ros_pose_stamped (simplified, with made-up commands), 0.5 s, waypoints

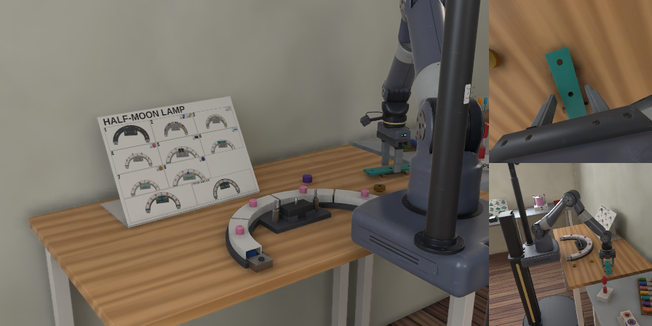R 475 -288 28, 0 0 -100, 96 -27 0, 57. Base. Camera -697 984 612, 80 -51 -32, -55 -84 -1
pose: {position: {x: 0.4752, y: -0.2879, z: 0.0278}, orientation: {x: -0.798, y: -0.603, z: -0.001, w: 0.001}}
gripper: {position: 0.0572}
base: {forward: 0.0000, left: 0.0000, turn_left: 0.000}

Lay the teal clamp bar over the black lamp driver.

pose: {position: {x: 0.4746, y: -0.2880, z: 0.0246}, orientation: {x: -0.798, y: -0.603, z: -0.001, w: 0.001}}
gripper: {position: 0.0332}
base: {forward: 0.0002, left: -0.0002, turn_left: 0.000}
